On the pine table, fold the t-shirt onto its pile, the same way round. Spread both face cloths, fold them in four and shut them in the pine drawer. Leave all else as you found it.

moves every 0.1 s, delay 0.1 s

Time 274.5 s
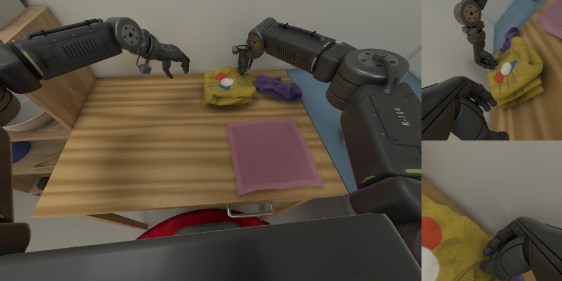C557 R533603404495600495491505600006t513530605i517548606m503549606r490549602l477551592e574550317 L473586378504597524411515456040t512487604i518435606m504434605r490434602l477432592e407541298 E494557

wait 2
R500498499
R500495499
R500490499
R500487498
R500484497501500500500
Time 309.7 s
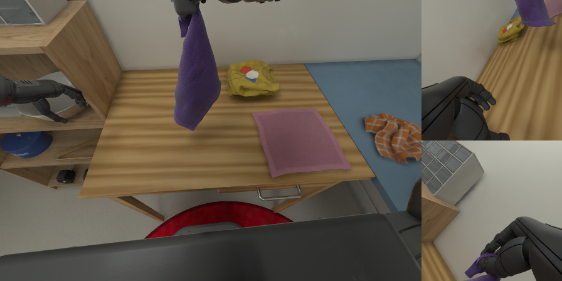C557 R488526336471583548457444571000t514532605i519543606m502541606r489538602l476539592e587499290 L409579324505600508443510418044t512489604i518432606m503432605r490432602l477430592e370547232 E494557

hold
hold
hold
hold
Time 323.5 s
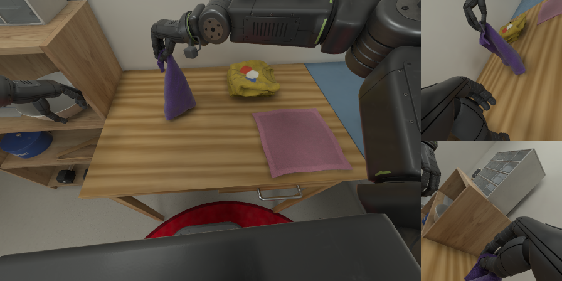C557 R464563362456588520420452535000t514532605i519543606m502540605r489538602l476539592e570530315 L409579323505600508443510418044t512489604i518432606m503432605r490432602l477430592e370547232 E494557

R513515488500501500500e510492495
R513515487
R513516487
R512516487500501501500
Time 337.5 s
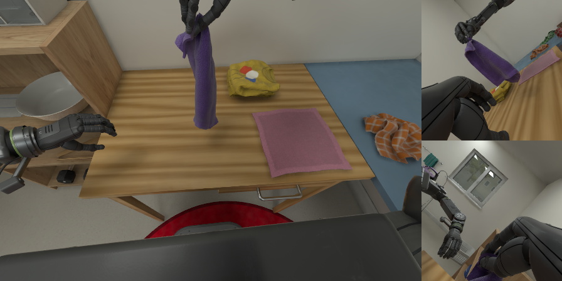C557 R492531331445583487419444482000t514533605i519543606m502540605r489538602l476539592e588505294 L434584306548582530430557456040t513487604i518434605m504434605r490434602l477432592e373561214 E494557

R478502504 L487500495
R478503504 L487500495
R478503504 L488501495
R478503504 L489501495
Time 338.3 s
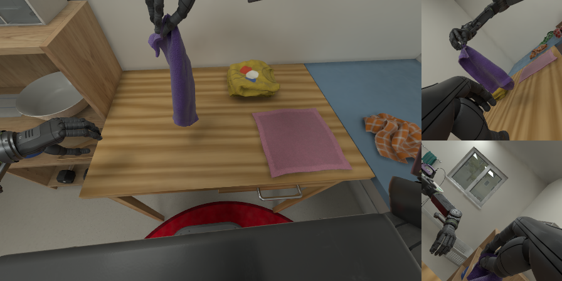C557 R476533334445582488420443481000t514533605i519543606m502540605r489538602l476539592e577505301 L426584303548582531430557456040t513487604i518434605m504434605r490434602l477432592e376564209 E494557

R477505500 L491501498
R476506501 L492501498
R475507500 L492500498
R474507500 L492500498
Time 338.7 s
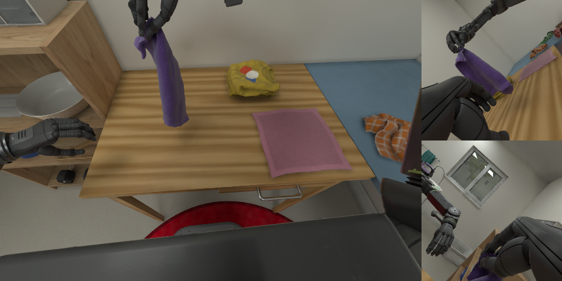C557 R468535335445582488420443481000t514533605i519543606m502540605r489538602l476539592e571505303 L422584302548582530430557456040t513487604i518434605m504434605r490434602l477432592e376564208 E494557

R473508499e475501506 L492500498
R473509499 L492500498
R474509499 L493501499
R475510499 L493501499
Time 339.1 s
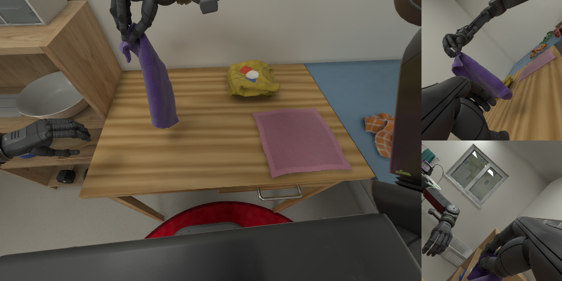C557 R459537335445582488420443481000t514533605i519543606m502540605r489538602l476539592e563506306 L419584302548582530430557456040t513487604i518434605m504434605r490434602l477432592e376565207 E494557

R478511499 L494501499
R481512499 L495500498
R485513499 L496500499
R489513499 L497500499
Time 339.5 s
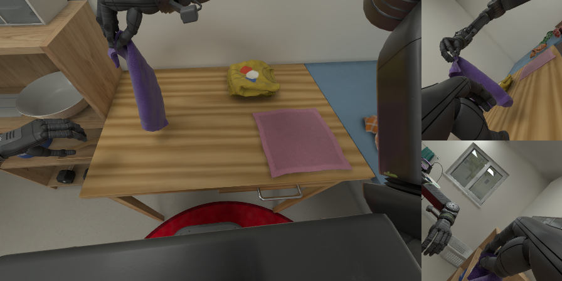C557 R451543335445582487420443480000t514533605i519543606m502540605r489538602l476539592e556510309 L417586301547582531431557455040t513487604i518434605m504434605r490434602l477432592e377567206 E494557

R495514499 L497501499
R500516499500501500500 L498501499e500502502
R505518499 L498500498e501504501
R508520500500502500500 L499500499
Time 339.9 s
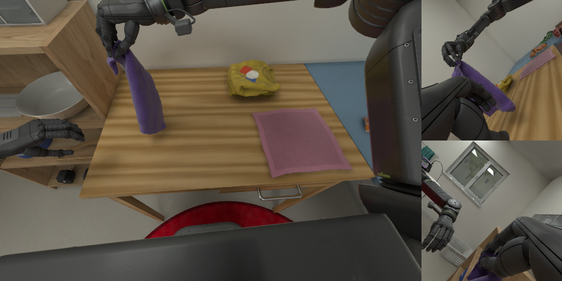C557 R448547335445582487420443481000t514533605i519543606m502540605r489538602l476539592e554513310 L416586301547582531431557455040t513487604i518434605m504434605r490434602l477432592e378567205 E494557

R511522500500502500500 L499500499
R513524500500503500500 L499501499
R514524500
R515524500500502500500
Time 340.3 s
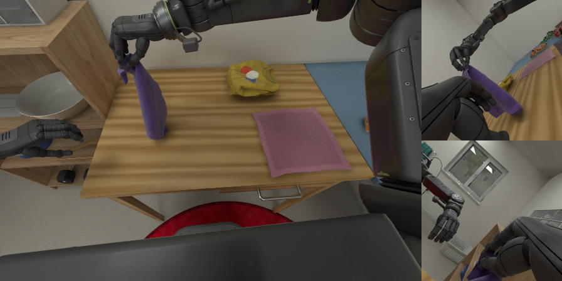C558 R450555334444582490419443484000t514533605i519543606m502540605r489538602l476539592e555517309 L413587300548582530430557456040t513487604i518434605m504434605r490434602l477432592e374569206 E494557

R515522500500502500500 L500500499
R515521500
R516519500
R516519500500501500500
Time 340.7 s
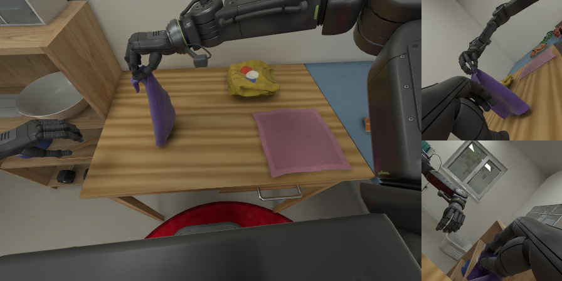C558 R454562335444582491419443486000t514533605i519543606m502540605r489538602l476539592e560521311 L412587300548582530430557456040t513487604i518434605m504434605r490434602l477432592e374569206 E494557

R517518500
R518518500500501500500
R519517501500501500500
R519517501
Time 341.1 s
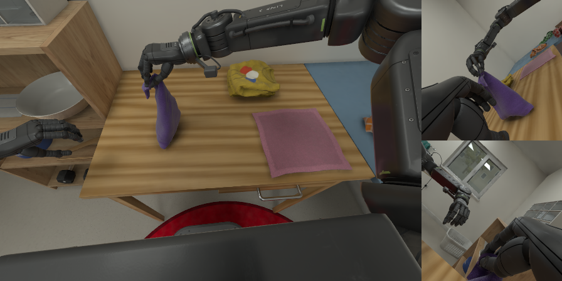C558 R459568335444582491419443487000t514533605i519543606m502540605r489538602l476539592e565524311 L412587300548582530430557456040t513487604i518434605m504434605r490434602l477432592e374569206 E494557

R519516501500501500500
R519516500
R520516500500501500500
R521516501500501500500
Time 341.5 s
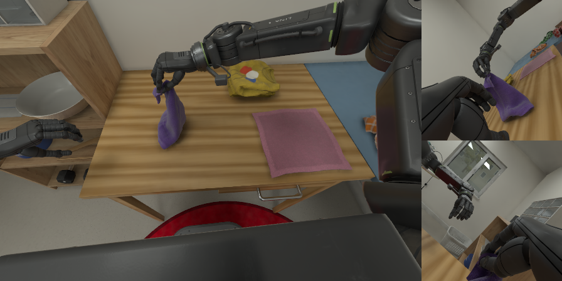C558 R465573336444582492419443488000t514533605i519543606m502540605r489538602l476539592e570528311 L412587300548582530430557456040t513487604i518434605m504434605r490434602l477432592e374569206 E494557

R521516501
R520515501500501500500
R520516501
R520516501500502500500
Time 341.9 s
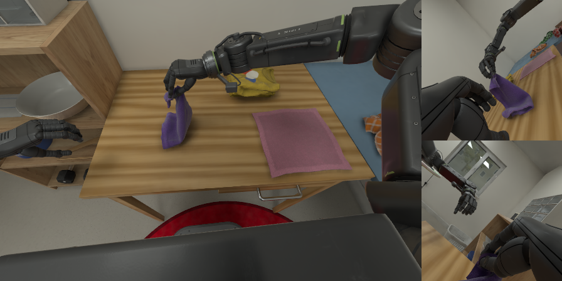C558 R472578336443582493419443489000t514533605i519543606m502540605r489538602l476539592e575531310 L412587300548582530430557456040t513487604i518434605m504434605r490434602l477432592e374569206 E494557

R520516501
R520515501500502500500
R520515500 L502501500
R520515500500502500500 L502502501
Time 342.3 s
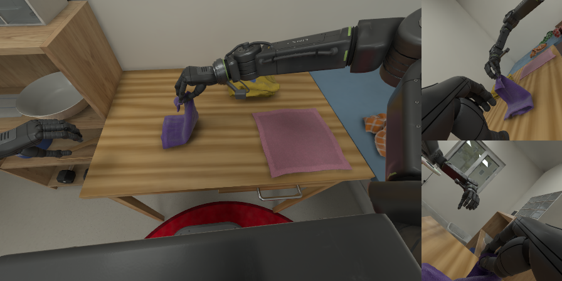C558 R477583337443582494418443491000t514533605i519543606m502540605r489538602l476539592e580534309 L412587300548582530430557456040t513487604i518434605m504434605r490434602l477432592e374569206 E494557

R520515501 L503502501
R520515501500502500500 L503502501
R520515501500502499500 L504502501
R520515501500503499500 L504503502
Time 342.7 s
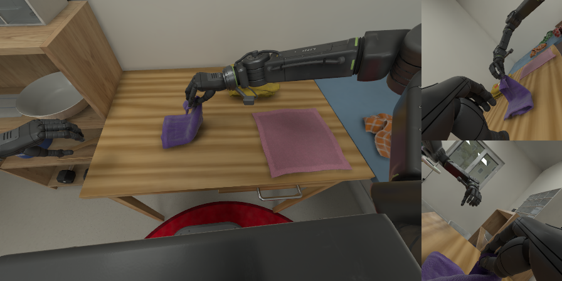C558 R484588337443582495418443492000t514533605i519543606m502540605r489538602l476539592e585537308 L413587301548582530430557456040t513487604i518434605m504434605r490434602l477432592e374569206 E494557

R520515501500503500500 L505503502
R521515501500503500500 L505503502
R521515501500503500500e512504493 L505503502
R520514501 L505503502
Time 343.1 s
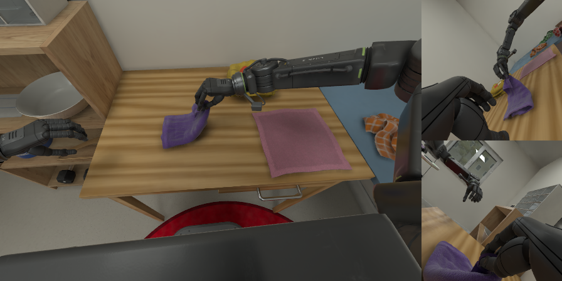C558 R490592338443582496418443495000t514533605i519543606m502540605r489538602l476539592e589540306 L414588302548582530430557456040t513487604i518434605m504434605r490434602l477432592e373568207 E494557

R518512501500502500500 L505503503
R516511500500502500500 L504503502
R513509500500502500500 L504503502
R510507500
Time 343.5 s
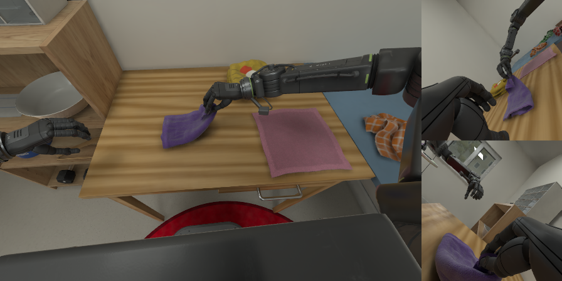C557 R499594340443582498418443497000t514533605i519543606m502540605r489538602l476539592e595539305 L418586304548583530430556456040t513487604i518434605m504434605r490434602l477432592e376565209 E494557

hold
hold
R502501499
hold
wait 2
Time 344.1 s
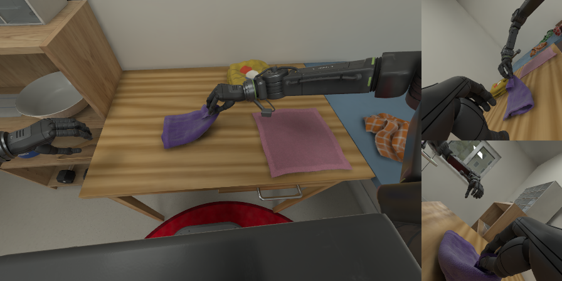C557 R501595340443582498418443498000t514533605i519543606m502540605r489538602l476539592e597540304 L418586304548583530430557456040t513487604i518434605m504434605r490434602l477432592e375565209 E494557

L502502502500501500500t500498500i500501500r500502500l500502500
L504503505500501499500t500489499i500505500m500503500
L507504509500502499500t500498500i500501500m500501500
L510506512501503498500t501489498i500506499m500504499
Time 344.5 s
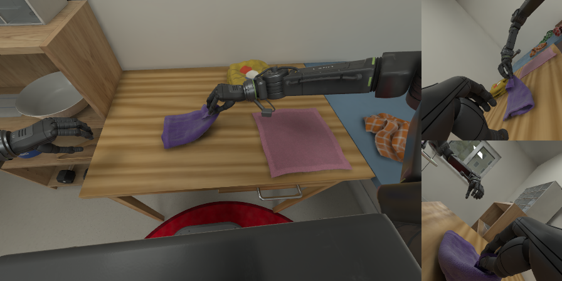C557 R501595340443582498418443498000t514533605i519543606m502540605r489538602l476539592e597540304 L419587305548582530430557456033t513482604i518437605m504436605r490435602l477434592e375564210 E494557

L513507516501504498500t500505501i500499500m500500501
L515509519502504498500m500500501e490476531
L517510521502504498500m500499501
L517511521502504498500
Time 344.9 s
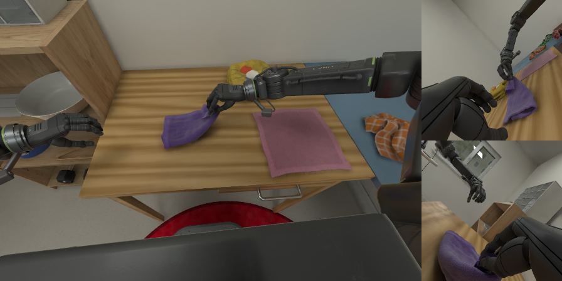C557 R501595340443582498418443498000t514533605i519543606m502540605r489538602l476539592e597540304 L423589311552581529430559460034t513483604i518437605m504436606r490436602l477434592e373560218 E494557

L515509517t500501500
L509506510
hold
hold
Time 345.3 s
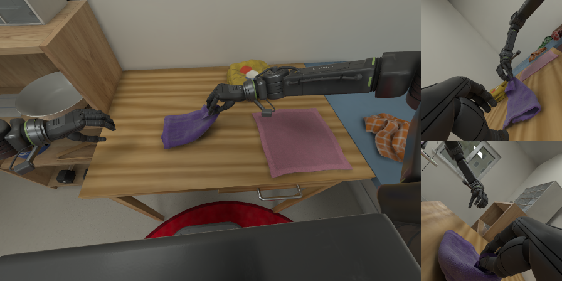C557 R501595340443582498418443498000t514533605i519543606m502540605r489538602l476539592e597540304 L427591316554580528430561463036t513485605i518436605m504436606r490436602l477434592e370553228 E494557

hold
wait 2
L501501500
L500501501500501502500
L499501503500502504500
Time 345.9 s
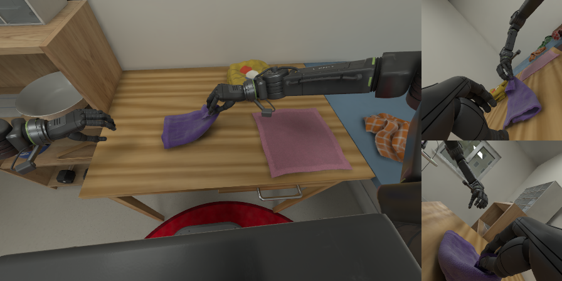C557 R501595340443582498418443498000t514533605i519543606m502540605r489538602l476539592e597540304 L427592316554580528430561463036t513485605i518436605m504436606r490436602l477434592e370553228 E494557

L499501505500503506500
L500501508500504508500
L503502511501505510500
Re500498501 L507502515501506511500e501489526
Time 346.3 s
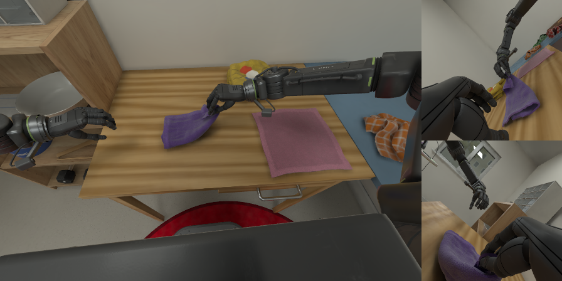C557 R501595340443582498418443498000t514533605i519543606m502540605r489538602l476539592e597540304 L427592318550582527425557465036t513485605i518436605m504436606r490436602l477434592e370551231 E494557

Re499498501 L512504518502508511500e502492531
Re500498500 L519505521502509509500e504498536
Re500498500 L526506523503511507500e506504540
Re500499500 L533507523503511504500e508512542
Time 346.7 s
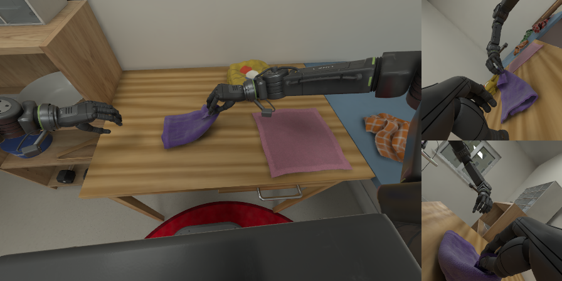C557 R501595340443582498418443498000t514533605i519543606m502540605r489538602l476539592e597539304 L429593323542588524416547472036t513485605i518436605m504436606r490436602l477434592e371547241 E494557

L539508523503511501500e511522541
L543509522503509498500e513530540
L544510521503507494500e515539535
L542511520503504491500e517546528
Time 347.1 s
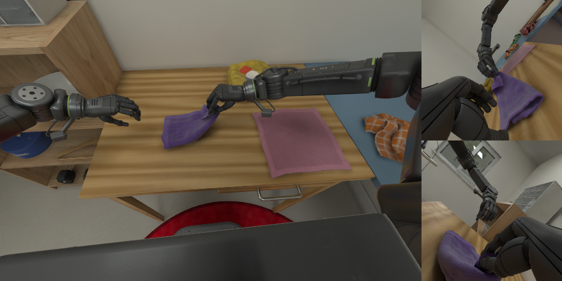C558 R498598339443582499418443498000t514533605i519543606m502540605r489538602l476539592e594542302 L437598329541589521412545484036t513485605i518436605m504436606r490436602l477434592e371556253 E494557

L537511518502501488500e518552519
L530512515502498487500e519554511
R500501499 L521513513500495486500e520555503
L512515512499492486500e520552496
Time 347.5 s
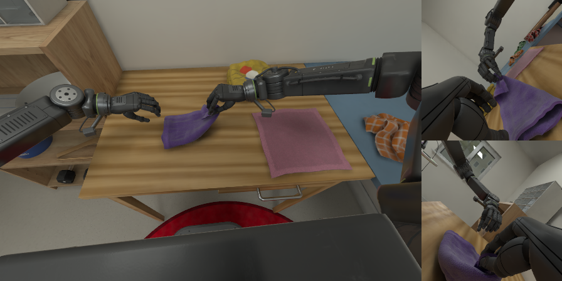C557 R501595340443582498418443498000t514533605i519543606m502540605r489538602l476539592e597540304 L454599337552583521417555489036t513485605i518436605m504436606r490436602l477434592e379569262 E494557

L504516510498490486500e519548491
L498517508498490488500e517542487
L494517505497490490500e515535486
L492515503497491492500e513528487
